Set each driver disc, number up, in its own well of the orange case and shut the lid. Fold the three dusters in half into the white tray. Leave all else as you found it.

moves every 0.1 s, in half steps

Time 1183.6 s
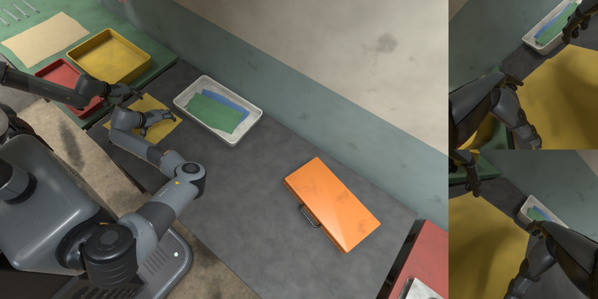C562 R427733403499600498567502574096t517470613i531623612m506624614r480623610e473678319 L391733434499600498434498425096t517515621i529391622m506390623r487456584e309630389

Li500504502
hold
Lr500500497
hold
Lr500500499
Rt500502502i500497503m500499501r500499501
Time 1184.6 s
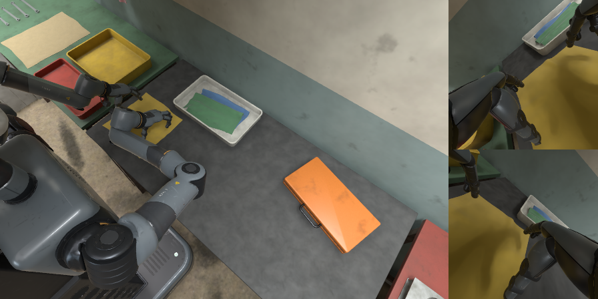C562 R427733403499600498567502574096t517481619i530611621m506614620r486565609e473678319 L391733434499600499434498425096t517512622i529394623m506393624r487460567e309630389

Rr501475462
Rr500494482
Rr500499494
Rr500500496
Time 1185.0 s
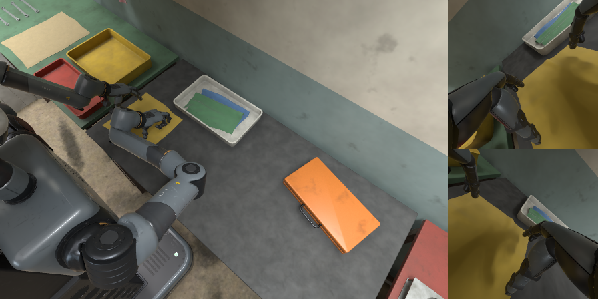C562 R427733403499600498567502574096t517487622i529607623m506607624r487540570e473678319 L391733434499600499434498425096t517512622i529394623m506393624r487460567e309630389

hold
Rr500500498
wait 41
Rt500502501i500498501m500498501 Lt500498501i500502501m500503500
R500502500t500503501i499494502m500496501 L500502500t500495502i499505502
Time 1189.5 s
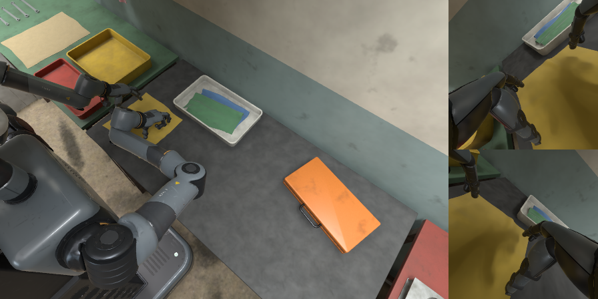C562 R427733403499600498567502574096t517487622i529606623m506607624r487541567e473678319 L391733434499600499434498425096t517512622i529394623m506393624r487460567e309630389

R500504500503500500500t500505501m500495500 L500504500503500500500m500506500
R500506500t500506502i499493501m500493500 L500506500t500491502i500505501m500502500
R500508500501500498500t500508501i500495500m500490500e502496501 L502508501501500498500t500482503i499508502m500506501r500500498
R500510500502500497500t500510501i499494500m500488500 L502510501502502497500t500498500i500503499m500505500r500500501
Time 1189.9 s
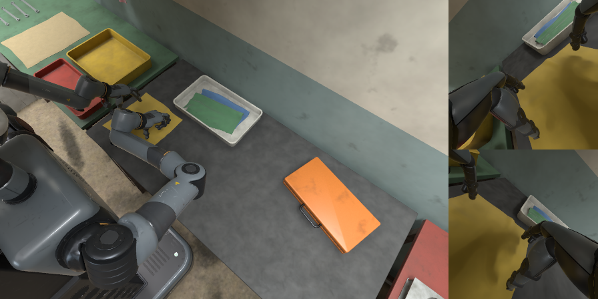C562 R427735403500600500567500574088t517494624i528598625m506599625r487541567e473678319 L391735435500600500434500425086t517502625i528401626m506398624r487460566e309632389

R500510500t500512500i499491500m500489500 L502510501t500497499i499506499m500510500r500500501
R498510499503500500500t500510500i499489500m500489500 L500510500501500498500t500497498i499507499m500512500r500500501
R500510500t500509500i499490500m500495500 L500510500501500498500t500493499i499510499m500512500
R502510501t500503500i500497500m500495500 L500510500t500491500i499509500m500505500
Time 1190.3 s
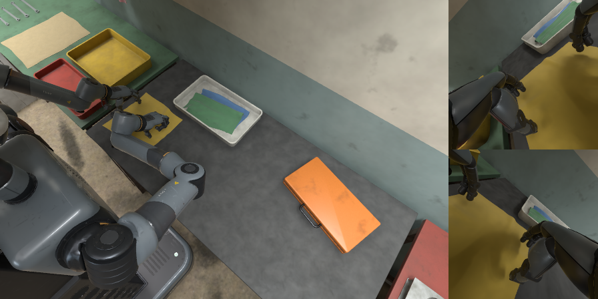C562 R427737403501600501567498574063t517506624i527586625m506586625r487541567e473678319 L391737435501600501433502426068t517496624i527411625m506411625r487460567e308634390

R500510500t499503500i500497500 L502510501t500496500i500504500m500505500
R500510500t499498500i500501500m500499500 L502510501t500499500i500501500m500501500
R500510500t500507499i500496499m500496499r500500499 L500510500t500491500i500505500m500506500r500500498
R498510499t500500499i500499500m500499500r500499500 L500510500t500499500i500502500m500502500r500500499
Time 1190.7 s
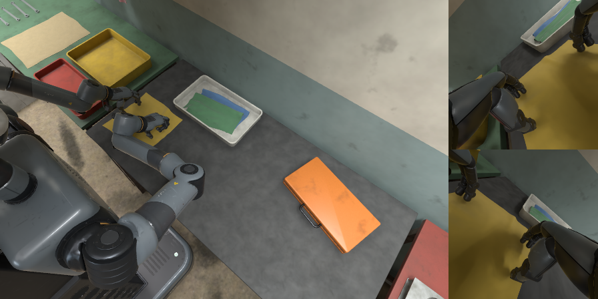C562 R427739403501600501567498574059t517508624i527585625m506584625r487541567e472679319 L391739435501600501433502426059t517491624i527416625m506415625r487460567e308636390

R498508499t500503500i500498500m500497500 L501508498t500494500i500503500m500504500
R500506500t500498500i500501500m500502500r500500501 L500506500t500503500i500499500m500499500r500500501
Rm500501500 L500504500
R501502498 L500502500
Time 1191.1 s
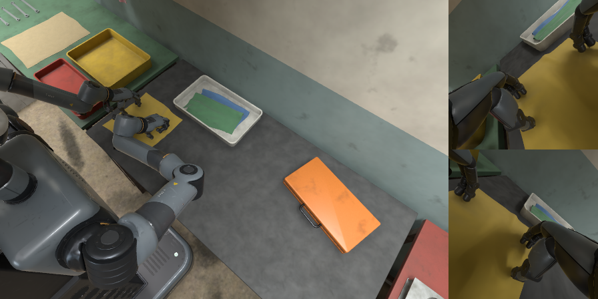C562 R427741403501600501567498574057t517510624i527583625m506583625r487540567e472680319 L391741435501600501433502426055t517489624i527418625m506417625r487460566e308638390

Li500499500
hold
hold
R500500500 L500502500
R500504500 L500504500
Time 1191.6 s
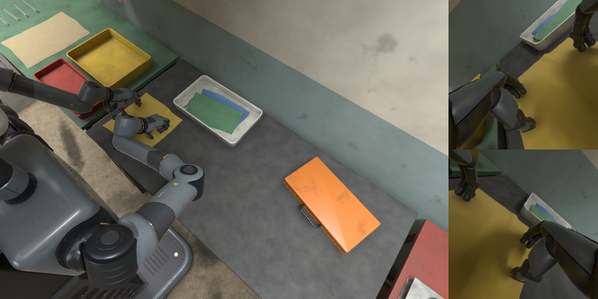C562 R427741403501600501567498574057t517510624i527584625m506583625r487540567e472680319 L391741435501600501433502426057t517490624i527417625m506416625r487460567e308638390

R500506500 L500506500
R500504500 L501506498
R500504500 L501504498
R500506500 L501506498
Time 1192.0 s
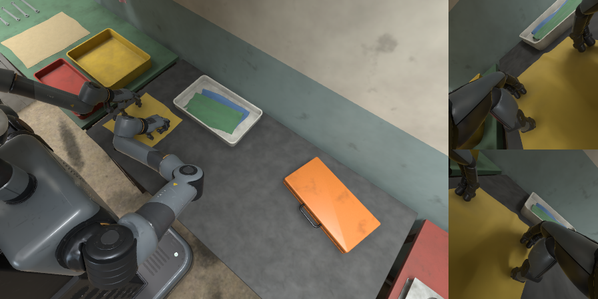C562 R427742403501600501567498574057t517510624i527584625m506583625r487540567e472680318 L391742435501600501433502426057t516490624i527417625m506416625r487460567e308639390

R500506500 L500506500
hold
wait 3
Lt501500499
Rt500505500i500495500m500495500 Lt501495500i500505500m500505500
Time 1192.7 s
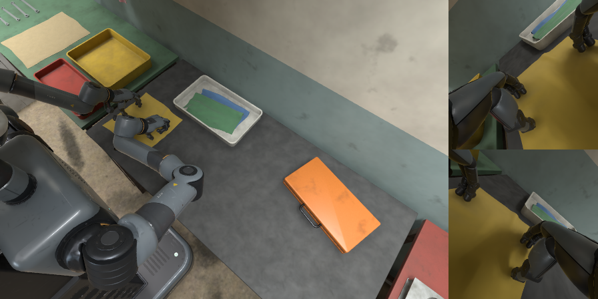C562 R427742403501600501567499574057t517510623i527584625m506583625r487540567e471680318 L391742435501600501433501426057t516490623i527417625m506416625r487460567e308639391

hold
Rt500505500i500495500m500495500 Lm500505500
R502506501501500498500t501505500i500495500m500495500 Lt500495500i500505500m500505500
Rt501505500i500495500m500495500 L502506501i500505500m500505500
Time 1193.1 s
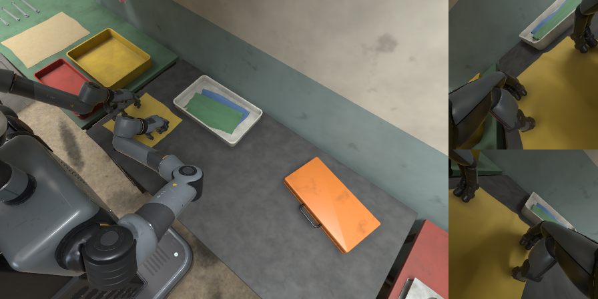C562 R426742403501600502567498574049t516512623i526577625m506577625r487540567e471680318 L391742435501600501433501426049t516488624i526423625m506423625r487460567e308639390

Ri500495500m500495500 Lt500495500i500505500m500505500
Rt501505500i500495500m500495500 Li500505500m500505500
Rt501506500i500495500m500495500 Lt501495500i499505500m500505500
Ri500495500m500495500 Lt501494500i499505500m500505500
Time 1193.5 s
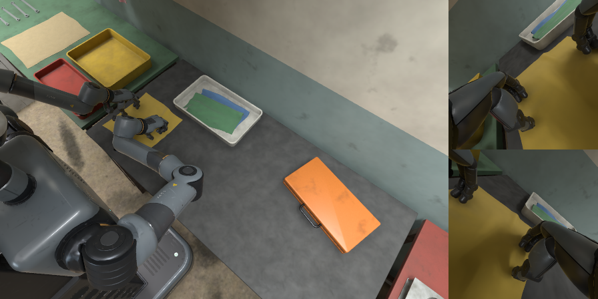C562 R426742402501600502567498574042t516512623i526571625m506570625r487540567e471680318 L391742435501600501433501426042t516488624i526429625m506429625r487460567e308639390

Rt501501500i500495500m500495500 Li499505500m500505500
Ri500495500m500495500 Lt501494500i499506500m500505500
Ri500495500m500495500 Lt501493500i499506500m500505500
Ri500495500m500495500 Li499506500m500505500
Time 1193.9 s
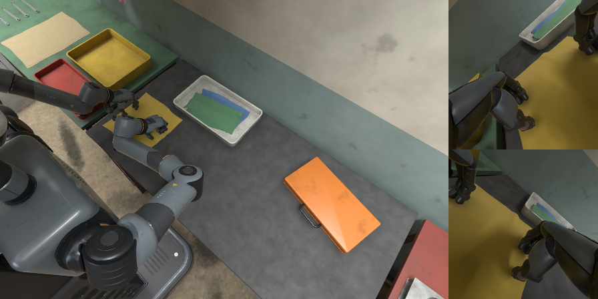C562 R427742403501600502567498574037t516511623i525565625m506564625r487540567e471680318 L391742435501600501433501426036t516488624i525436625m506435625r487460567e308639390

Ri500495500m500495500 Lt501497500i499506500m500505500
Ri499495500m500495500 Li499506500m500505500
Ri499495500m500495500 L502504504i499507500m500505500
Ri499494500m500495500 Li499508499m500505500
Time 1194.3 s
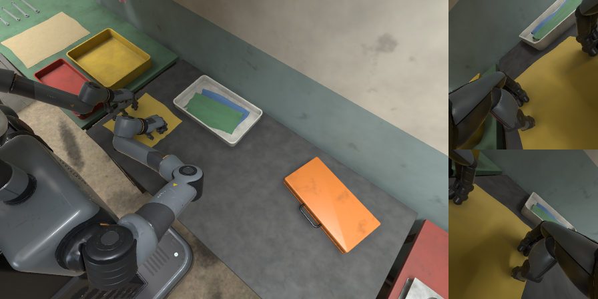C562 R427742403501600501567498574032t516511623i525560625m506559625r487540567e471680318 L391742435501600501433502426029t517487624i525441626m506441625r487460567e308639391

Ri499494500m500495500 L500506500i499509499m500505500
Ri499494500m500494500 Li499509499m500505500
Ri499494500m500494500 Li499507499m500505500
Ri499494499m500494499 Li500505499m500506500
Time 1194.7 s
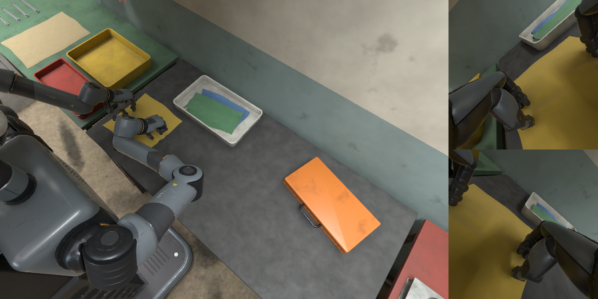C562 R427742403501600502567498574025t516511623i524553626m506552625r487540567e471680318 L391742435501600501433502426021t516486624i524450625m506447625r487460567e308639391

Rt501506500i500495499 Lm500506500
Rt501519498i499493497m500495497r500500498 Lt500494500i500501500m500502500
Rt502531494i499488495m500490494r500500497 L499508502t501480497i499507497m500506496r500500499
Rt504540490i499484493m500486492r500500497 L498508499500500500500t502468493i499513495m500512493r500500497
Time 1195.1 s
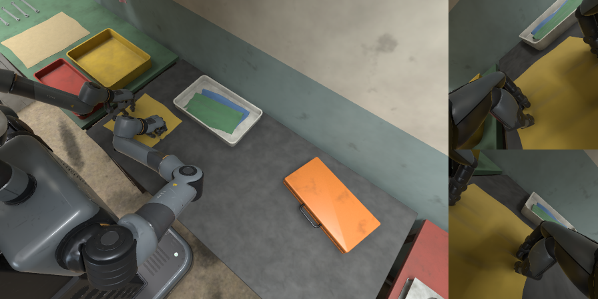C562 R427742402501600501567498574000t517528622i523543622m506544621r487540565e471680318 L391742434501600501433501426011t516482624i523457622m506452623r487460566e308639390

Rt503530491i499487494m500488494r500500497 L499506502t504460488i499515492m500516490
Rt501505500i500503501m500502502r500500502 Lt503469489i499509495m500512493r500500497
R502504501t502518496i500496498m500496498r500501500 Lm500508496r500500497
R502506501t503530490i499489495m500490494r500501498 L502504501t500501502i500495502m500493505r500500503
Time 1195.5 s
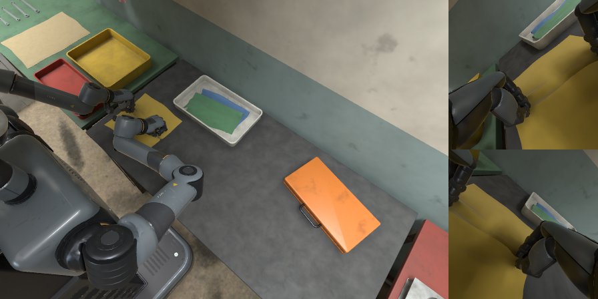C562 R427742403501600502567498574000t517529623i523545623m506545622r487541565e471680318 L391743435501600501433502426000t516466621i523457622m506460620r487460562e308640390

Rt504531488i499487493m500488493r500500497 Lt500499502m500493505
Rt504531488i499486493r500500497 Lt501497502
R502506501t504532487r500500497 L499508502t501496501
Lt501495501
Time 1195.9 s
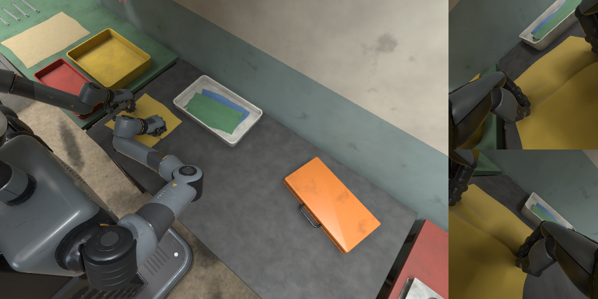C562 R427742402501600502567498574000t517530623i523545623m506545623r487541561e471680318 L391742435501600502433502426000t516465624i524452624m506453624r487460566e308640390

Rr500500497 Lt501494500
Rt503532487m500487492r500501497 Lt501496499i500499500m500501500
Lt502483494i499507497m500507496r500500498
Rr500501498 Lt504472488i499513494m500512493r500500497
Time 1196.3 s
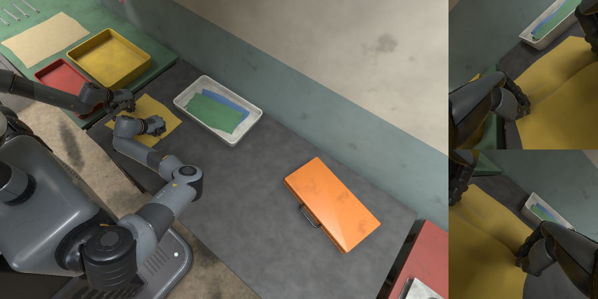C562 R427742402501600502567498574000t517530623i523545623m506545623r487542557e471680318 L391742434501600501433502426000t516464624i523453624m506455623r487460566e308639390

R503504502r500501499 L500508503t505466484i499516493m500514491
R503502502 L502506504r500500497
R503496502 L504498505r500500497
R502486501 L502490504m500510493
